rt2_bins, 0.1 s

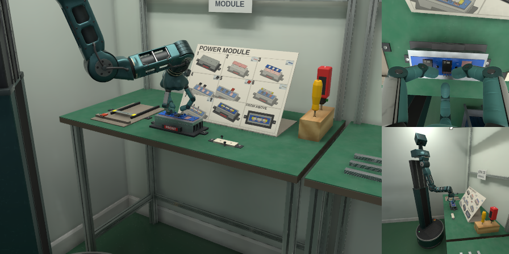R 423 151 869, 5 9 -99, 26 -96 -7, 28, tips 0 -23 137, 19 11 136, -18 11 136. Base. Camera 159 -1182 1303, 22 91 -34, 97 -24 -1

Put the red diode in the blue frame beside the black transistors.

0 119 134 131 133 123 128 208 128 128 128 128 128 128 128 128 128 128 128 128
